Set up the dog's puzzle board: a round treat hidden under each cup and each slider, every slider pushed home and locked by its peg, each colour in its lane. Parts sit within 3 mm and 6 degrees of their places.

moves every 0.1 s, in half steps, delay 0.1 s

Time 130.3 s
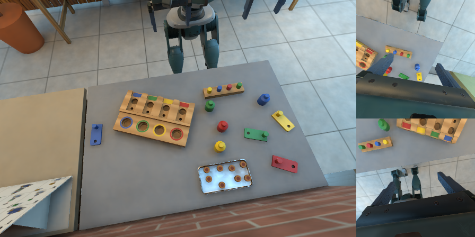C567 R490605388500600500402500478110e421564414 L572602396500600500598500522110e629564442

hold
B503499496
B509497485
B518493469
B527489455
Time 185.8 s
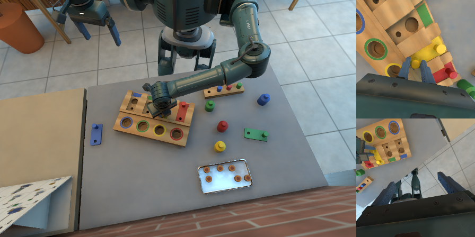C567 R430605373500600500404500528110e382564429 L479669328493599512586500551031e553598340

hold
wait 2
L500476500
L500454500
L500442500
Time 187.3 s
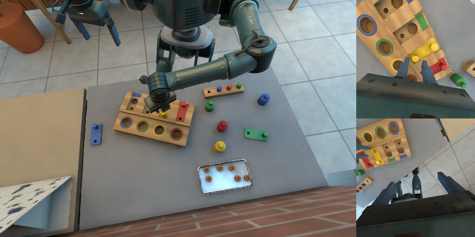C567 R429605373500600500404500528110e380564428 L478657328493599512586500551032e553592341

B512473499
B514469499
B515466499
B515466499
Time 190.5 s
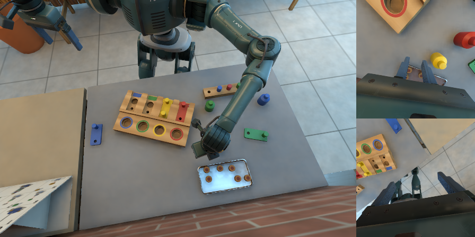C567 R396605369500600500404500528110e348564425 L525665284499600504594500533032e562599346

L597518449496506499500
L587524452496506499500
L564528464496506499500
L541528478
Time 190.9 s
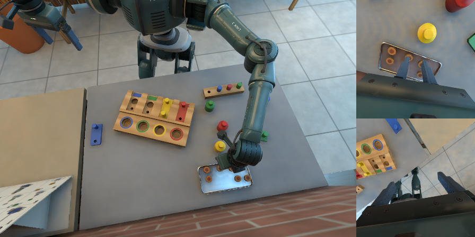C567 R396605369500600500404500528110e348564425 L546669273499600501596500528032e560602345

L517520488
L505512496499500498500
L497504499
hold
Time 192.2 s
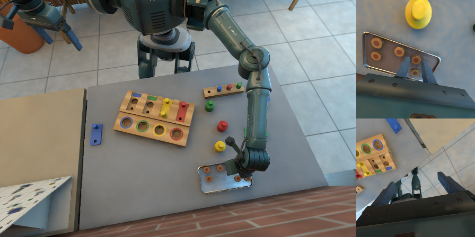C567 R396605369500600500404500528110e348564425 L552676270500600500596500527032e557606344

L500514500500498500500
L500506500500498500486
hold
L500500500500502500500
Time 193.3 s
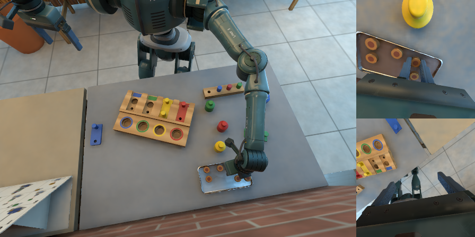C567 R396605369500600500404500528110e348564425 L552679270500600500596500527023e556608343

L498456501
L490428509500498500500
L477418520500494500500
L456430540500488500500
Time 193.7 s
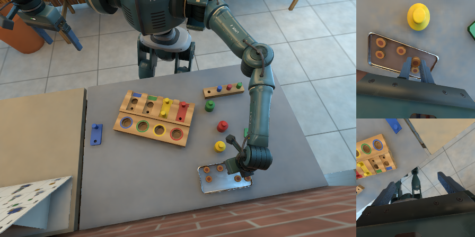C567 R396605369500600500404500528110e348564425 L551668271500600500596500528023e559604345

L434454555502484499500
L423476566502480499500
L418490569503480501500e526484521
L416498572501480502500e517486513
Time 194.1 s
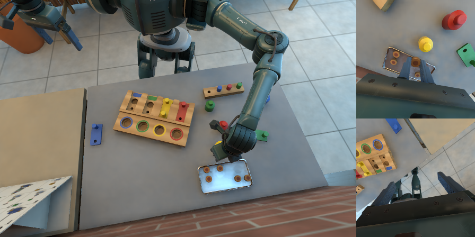C567 R396605369500600500404500528110e348564425 L537660283501600500592499540023e567597350

L414498572503478501500e509488510
L416498572503478501500
L416498570503478501500
L416498570503478501500
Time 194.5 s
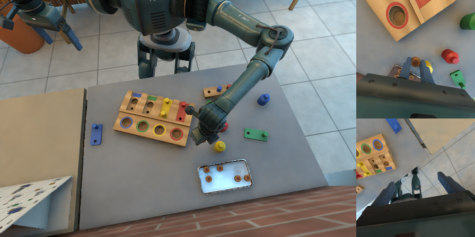C567 R396605369500600500404500528110e348564425 L519659298501600500585500553023e570595352

L416498570503478501500
L418498569500480500500
L416496570500480500500e468484481
L418496569502478499500
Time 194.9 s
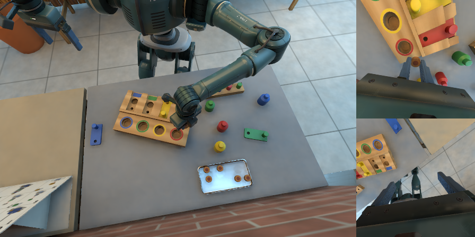C567 R396605369500600500404500528110e348564425 L501658312501600499576500565023e566594350

L418498569502478499500
L418498569501478502500
L418496569501478502500
L418496569502480499500
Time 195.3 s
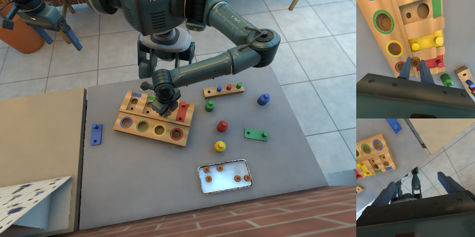C567 R396605369500600500404500528110e348564425 L483658327500600500564500577023e557591345

L418502569502480499500e426488474
L423514566500480500500e427490478
L434528555500482500500
L457538535501488502500
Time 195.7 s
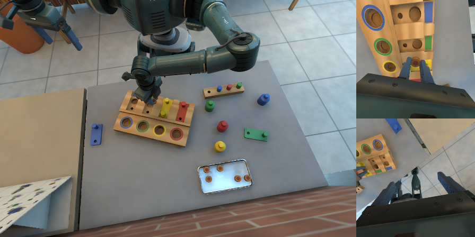C567 R396605369500600500404500528110e348564425 L466659340501600500553500585023e541588339

L480540515
L495528504
L500514500500500500500
hold
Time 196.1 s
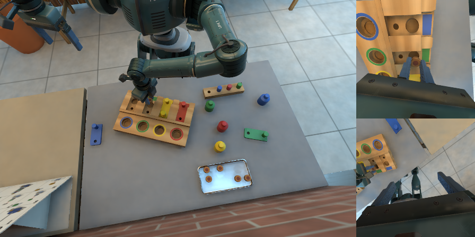C567 R396605369500600500404500528110e348564425 L462666344500600500549500587023e534592337

hold
L500500500
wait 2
L497508497
L494516494
L494522496
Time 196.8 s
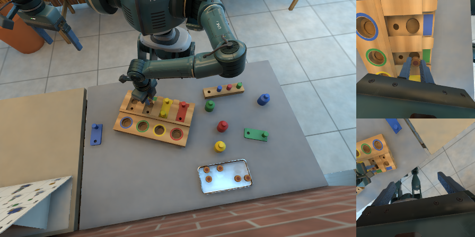C567 R396605369500600500404500528110e348564425 L462667343500600500549500587023e534593337

L497522497
L499522498
L502522499
L500514500
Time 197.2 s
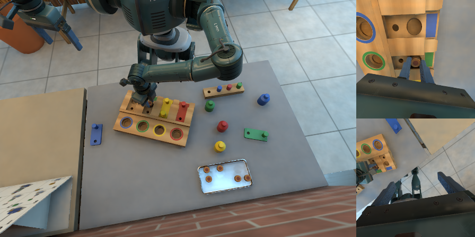C567 R396605369500600500404500528110e348564425 L461672343500600500549500587023e533595337

L500504500500500500510
hold
hold
hold
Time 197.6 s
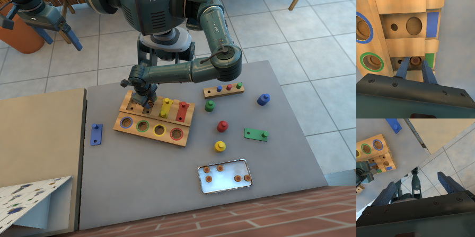C567 R396605369500600500404500528110e348564425 L461673343500600500549500587033e532596336

hold
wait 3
L502474499
L506446494
L526432477497500499500
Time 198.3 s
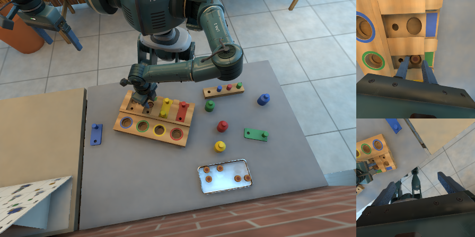C567 R396605369500600500404500528110e348564425 L461670342500600500549500587033e533595337

L549438457496500495500
L568462439497500492500e556476517
L577488428497500491500e556488517
L582502424495500491500e554498518
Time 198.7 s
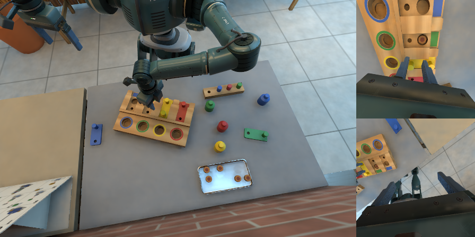C567 R396605369500600500404500528110e348564425 L473659333504600498549500587033e542589339

L584506424495500491500
L585506426495500491500
L584506424493500492500
L582506424493500492500
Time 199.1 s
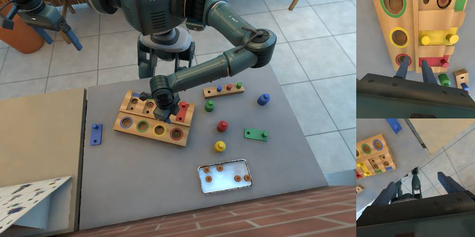C567 R396605369500600500404500528110e348564425 L491660317510599495549500587033e553590343

L584506424494500489500
L584504424494500489500e521500512
L584504424495500491500
L582504422493500492500
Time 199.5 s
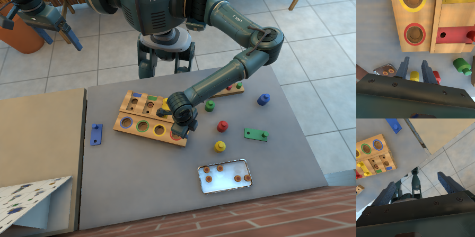C567 R396605369500600500404500528110e348564425 L507661303516598492549499587033e560591346

L584506424493498492500
L582506424493498492500
L582506424495500491500
L582506424495502491500
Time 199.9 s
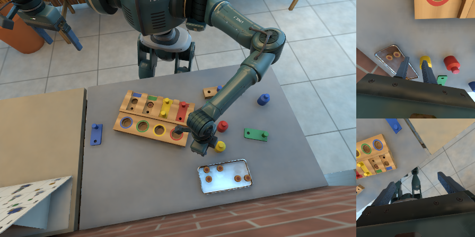C567 R396605369500600500404500528110e348564425 L527662285522597488549500587033e562593347

L582504424493500492500
L582504422493500492500e479508488
L580508423493500492500e468512481
L575520427493500492500
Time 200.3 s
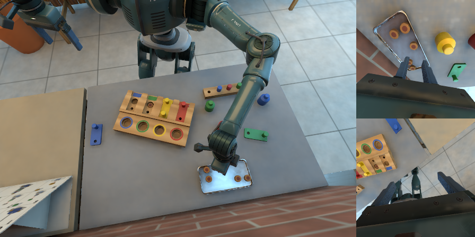C567 R396605369500600500404500528110e348564425 L545664270528595485549500587033e560595346

L566536438495500491500
L541544459
L518542479
L504528492
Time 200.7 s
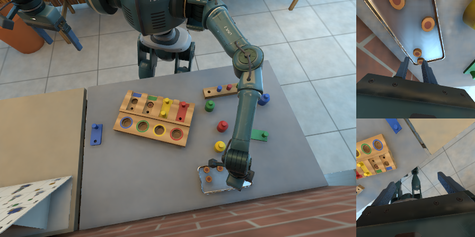C567 R396605369500600500404500528110e348564425 L557671259533593483549499587033e551602341

L499514498
hold
L498504501
hold
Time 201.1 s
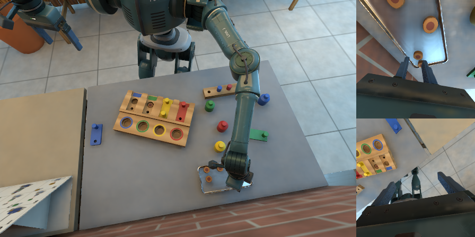C567 R396605369500600500404500528110e348564425 L557673259533593482549499587033e549604340

hold
hold
L501510504
L504520507
L506522504
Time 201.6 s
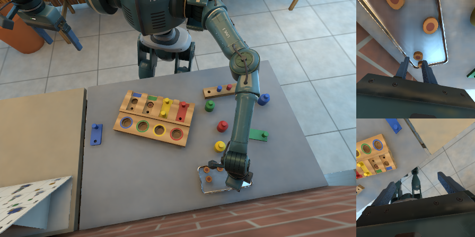C567 R396605369500600500404500528110e348564425 L557674259533593482549499587033e550605340

L503518501
L498512501498498501500
L500506500498498501485
hold
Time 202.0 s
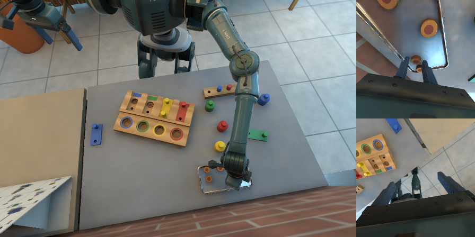C567 R396605369500600500404500528110e348564425 L558678259533593482549500587033e550606341

L500500500500502500500
hold
hold
L500500500500500500494
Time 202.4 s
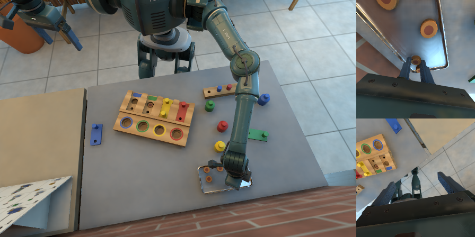C567 R396605369500600500404500528110e348564425 L558678259532593482549500587023e550606341

hold
L500498500
L497480503
L488462508
L460458526
L428468545502500499500
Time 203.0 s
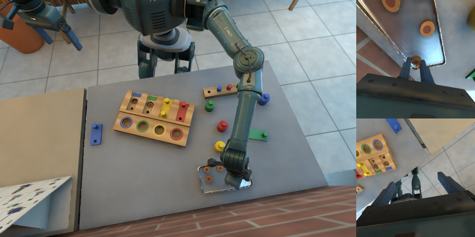C567 R396605369500600500404500528110e348564425 L557675260532593481549500587023e552604341

L411478557
L407486558
L406492560
L406494559e485480494
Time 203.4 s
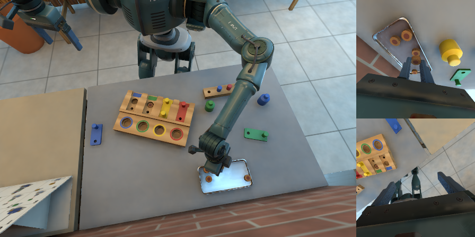C567 R396605369500600500404500528110e348564425 L537669272533593481549500587023e556597344

L404492559
L404492559502500499500
L404494559
L404494559
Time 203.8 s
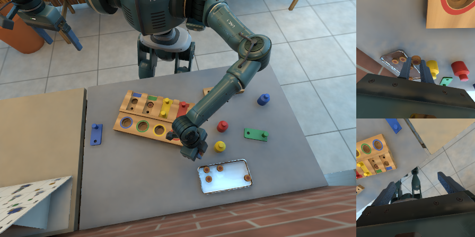C567 R396605369500600500404500528110e348564425 L517667284533593481549500587023e553594342

L406494560
L406494559
L407496558
L407500558502500499500e434492486
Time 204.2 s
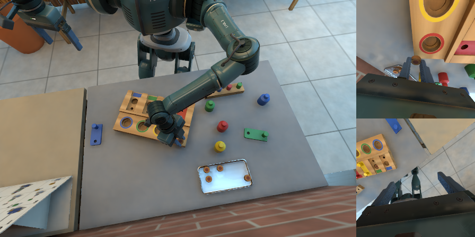C567 R396605369500600500404500528110e348564425 L499666295533593481549500587023e544592339

L409504557
L416508551
L437518540
L459522524
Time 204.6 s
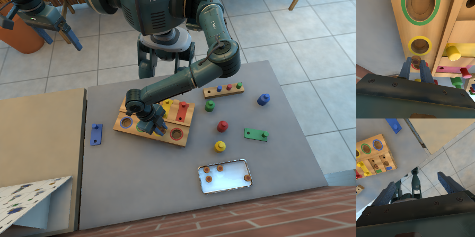C567 R396605369500600500404500528110e348564425 L480667306533593482549500587023e530592337

L482518510
L495510504
L500504500
hold
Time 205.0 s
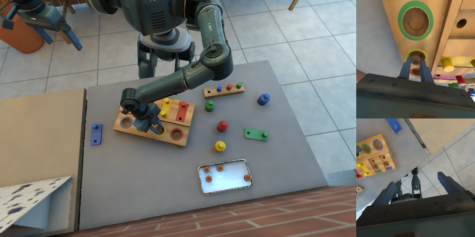C567 R396605369500600500404500528110e348564425 L475671310533593482549500587023e525594336

hold
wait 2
L502506499
L504512501
L504512501
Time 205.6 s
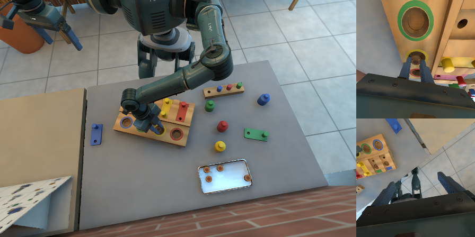C567 R396605369500600500404500528110e348564425 L475671310533593482549500587023e525594336

L501504502500500500510
L500500500
hold
L500500500
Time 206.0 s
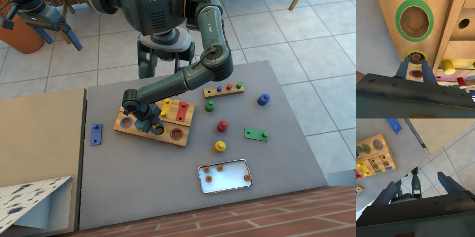C567 R396605369500600500404500528110e348564425 L475672310533593482549500587033e525595336

hold
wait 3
L514480491501502502500
L532462481504504505500
L558466464505506509500
